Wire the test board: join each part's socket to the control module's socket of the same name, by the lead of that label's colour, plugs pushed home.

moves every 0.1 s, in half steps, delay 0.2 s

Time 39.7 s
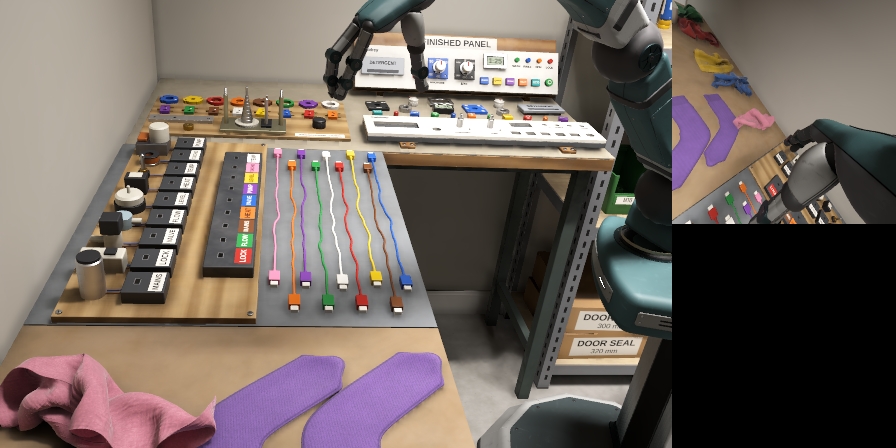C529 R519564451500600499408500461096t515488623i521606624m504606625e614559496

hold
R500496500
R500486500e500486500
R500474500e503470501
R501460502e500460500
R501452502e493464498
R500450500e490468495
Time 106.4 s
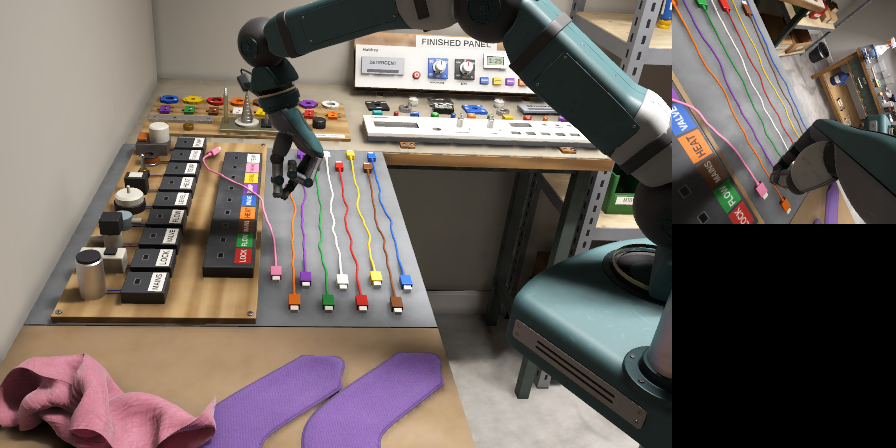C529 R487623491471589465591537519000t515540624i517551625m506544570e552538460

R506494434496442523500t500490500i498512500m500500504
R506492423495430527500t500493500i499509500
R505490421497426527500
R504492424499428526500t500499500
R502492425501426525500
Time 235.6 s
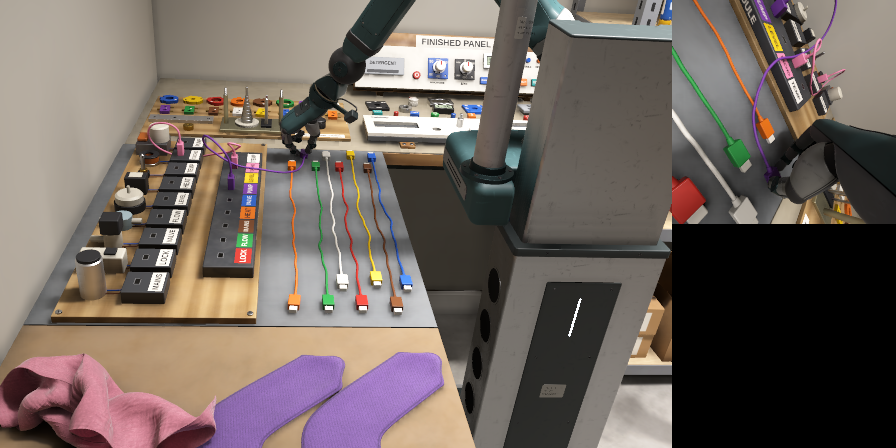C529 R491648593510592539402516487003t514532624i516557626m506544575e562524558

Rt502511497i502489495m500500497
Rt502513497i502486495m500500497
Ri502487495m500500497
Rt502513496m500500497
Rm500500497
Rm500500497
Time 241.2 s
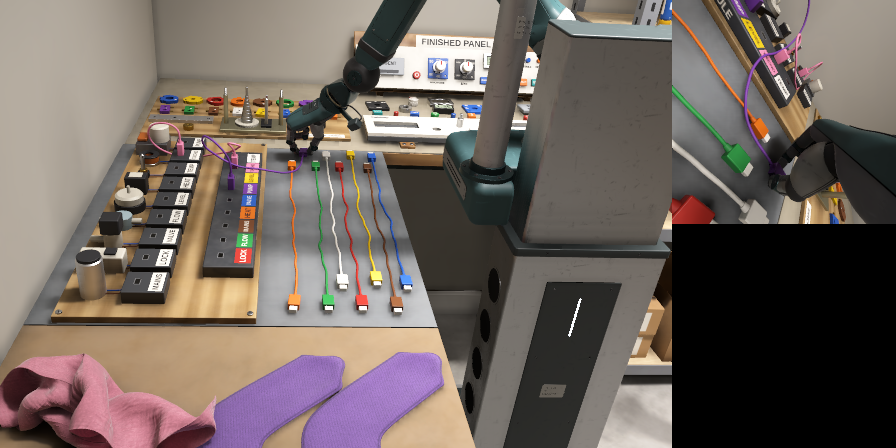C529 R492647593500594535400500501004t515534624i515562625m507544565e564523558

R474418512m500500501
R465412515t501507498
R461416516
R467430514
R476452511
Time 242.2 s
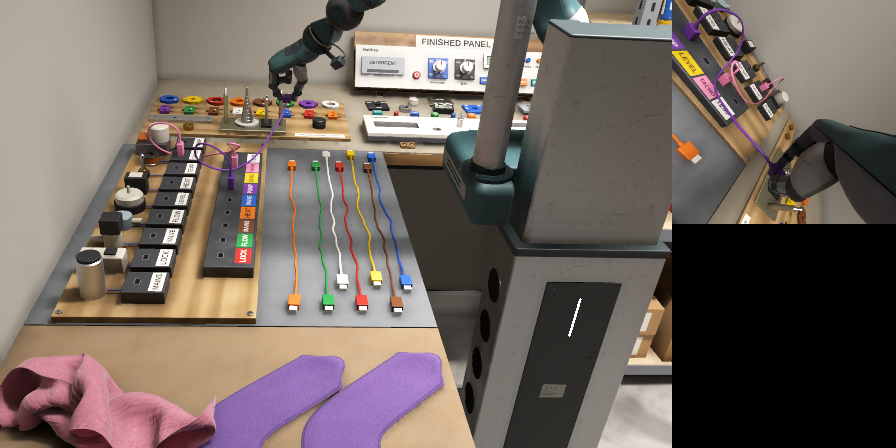C529 R482618598500594535400500501005t515533624i515562625m507544564e574515553

B485500500
B470500501
B456500501
B447500501
B444500501
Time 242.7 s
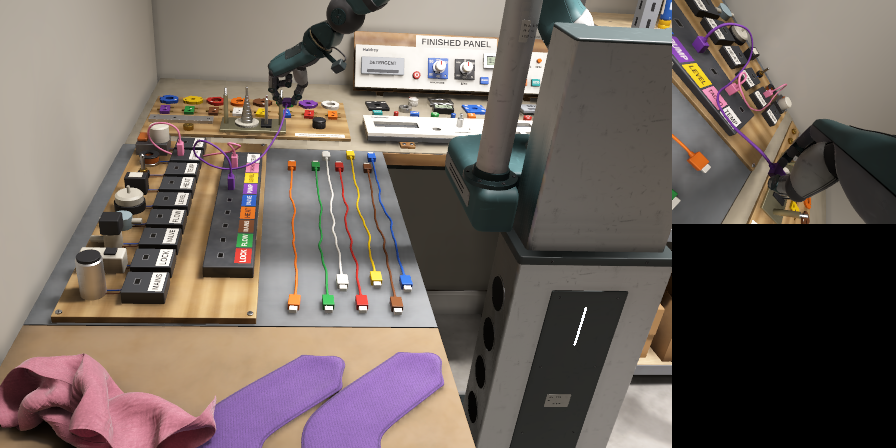C529 R482619586500594535400500500005t515533624i515562625m507544564e575515541

B445500501
B452500501
B464500501
B480500500
hold
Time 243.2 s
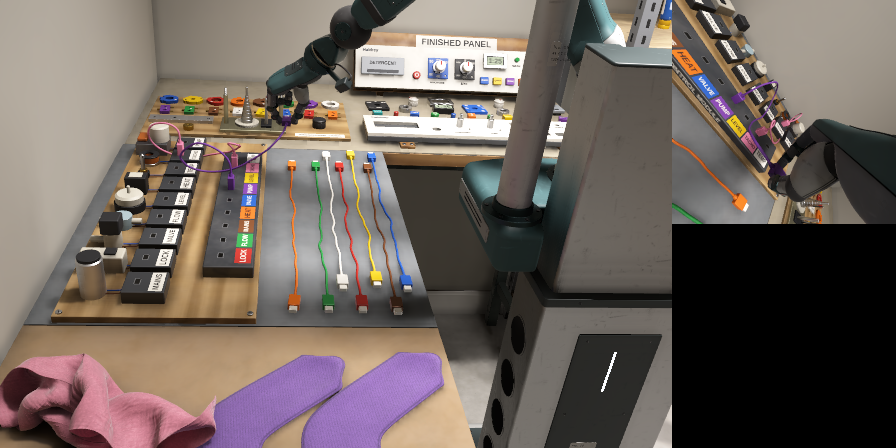C529 R484618558500594535400500500005t515533624i515562625m507544564e577514515

hold
hold
hold
hold
hold
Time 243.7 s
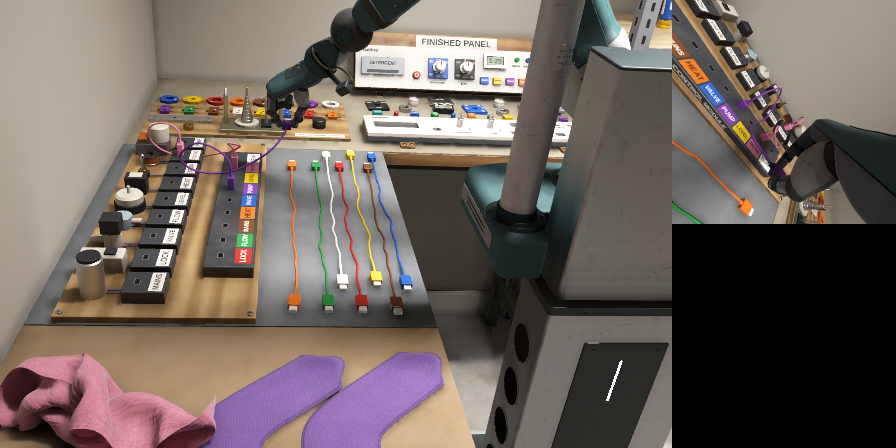C529 R484618558500594535400500500005t515533624i515562625m507544564e577515513

R542500523500508500500
R584500544500516500500
R603498554500520500500
R604500556500520500500t500507498i501492498
R602500556500522500500t501509497i502491497m500500499
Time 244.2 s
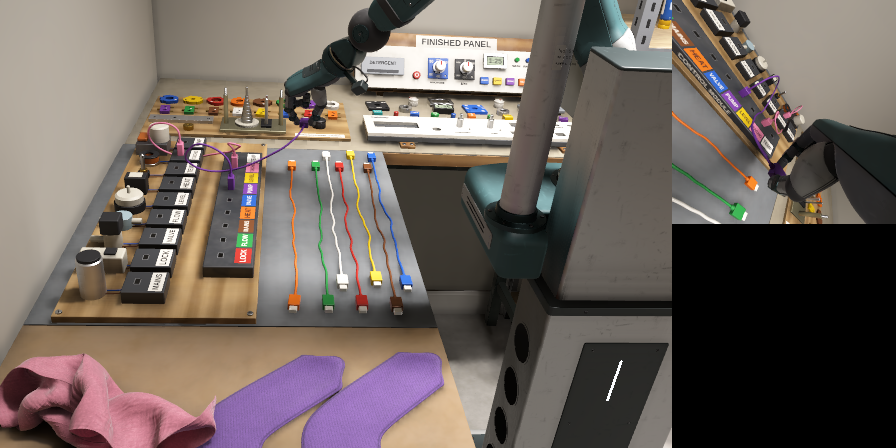C529 R495618563502594535400500508005t515533624i515562625m507544564e581512514

R597500554499522498500t501510497i502489497
R562498537t501512496i502488496
R525500516t501513496i501487496
R504502505500502500500t501512496i501488496m499501499
R501500504t501507498i501493498
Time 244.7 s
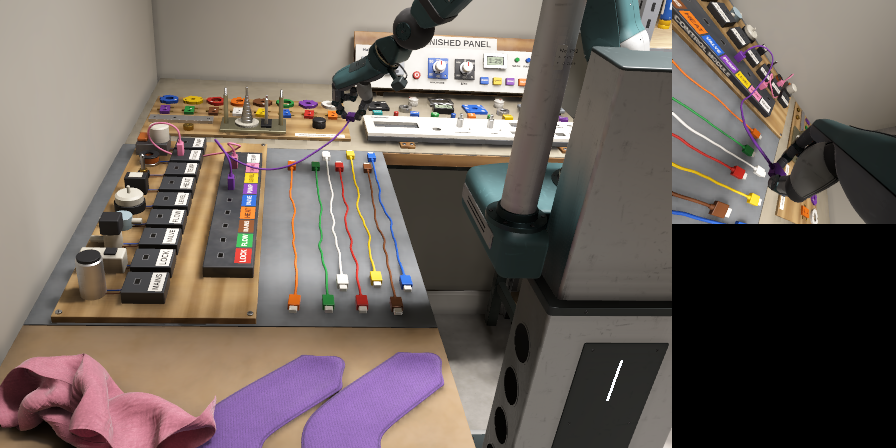C529 R517618574508594534403500523004t515534624i516561625m507544563e592508513

R503498503500500500500t501505499i501494499
Rm500500501
R500500500i501494498
B498500500
B489500500
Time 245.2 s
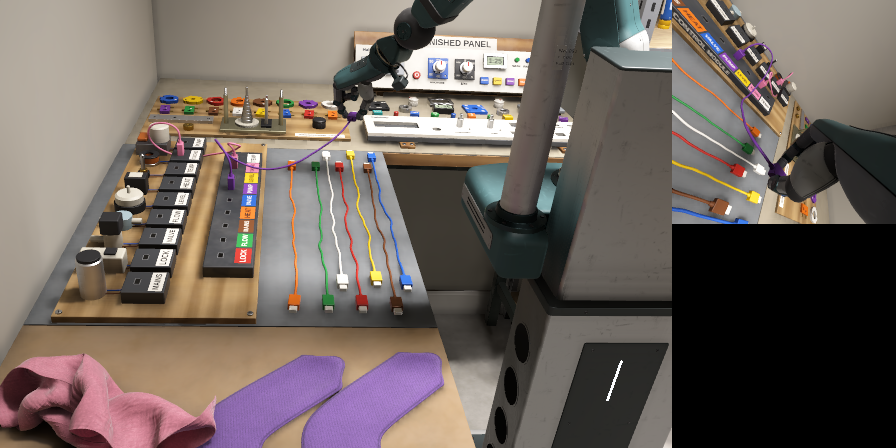C529 R517618575508594534403500524006t515533624i516562626m506545563e593508514

B475500500
B460500500
B450500500
B444500500
B444500499
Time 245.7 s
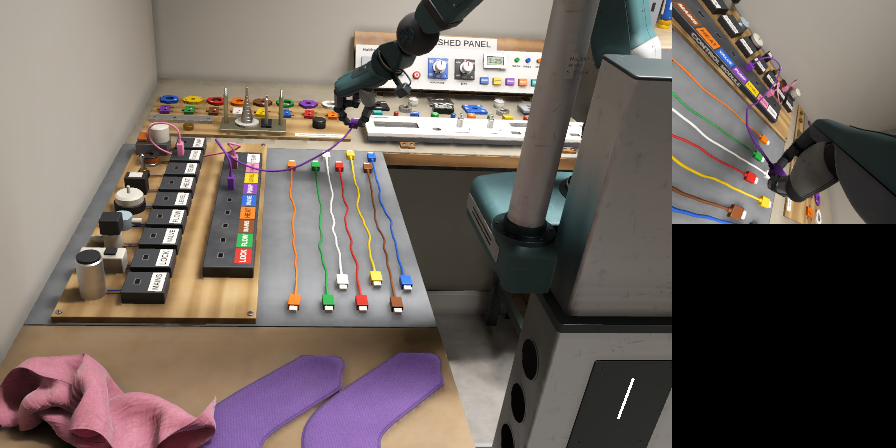C529 R518619559508594534403500524006t515533624i516562625m506545563e593508498

B449500499
B460500500
B473500500
B489500501
B498500508
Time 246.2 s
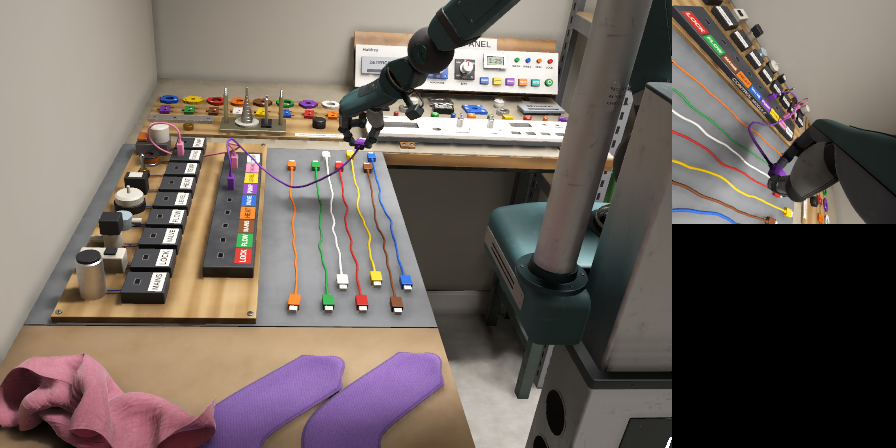C529 R520618535508594534403500524006t515533624i516562625m506545563e595508474

B501500521
R499500498 B501500537
R498498494 B500500551
B500500562
B500500568
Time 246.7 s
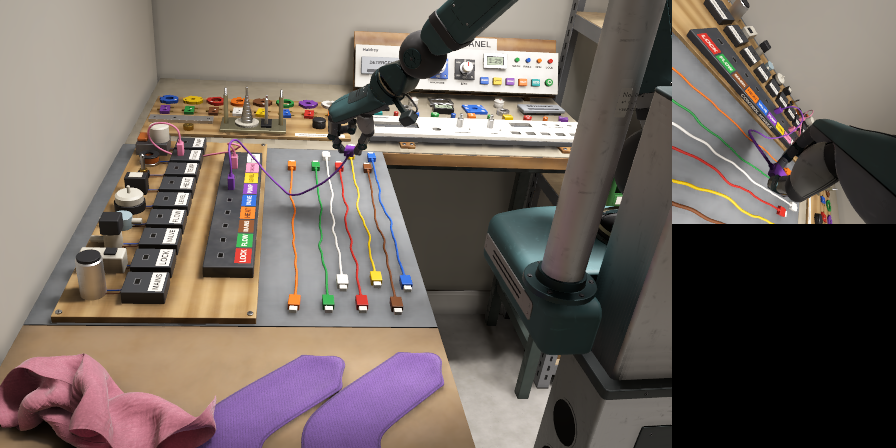C529 R511618525505594534401500514006t515533624i516562625m506545563e592508471

R499500498 B500500572
B500500572
B500500568
B500500561
B500500551
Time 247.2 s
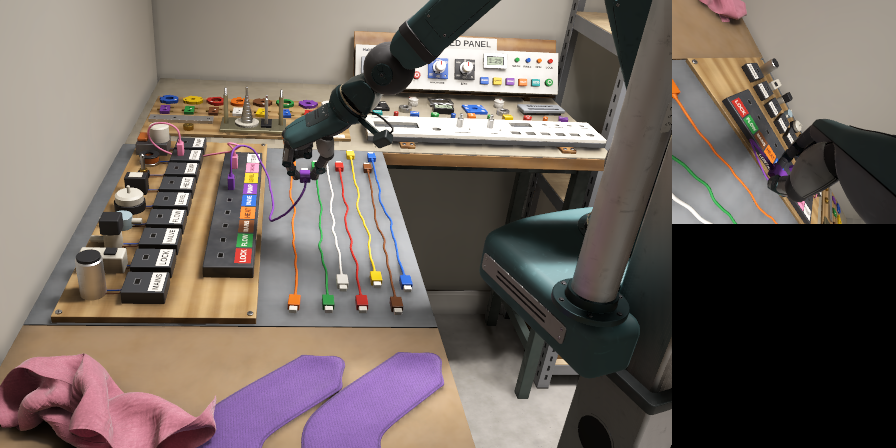C529 R492619493496594534401500488006t515533624i516562625m506545563e585508463

B500500539
R501500502 B500500524
hold
R501500502
hold
